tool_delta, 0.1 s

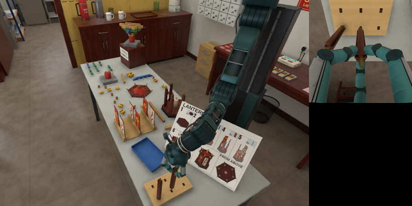R 100 695 427, 0 100 0, 100 0 -4, 13, tips 0 -14 151, 13 8 151, -13 8 152. Base. Camera 896, 1 62 78, 100 -2 0

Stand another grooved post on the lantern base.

R500500466500500500499t500522487i472484479m529483478 B500500500
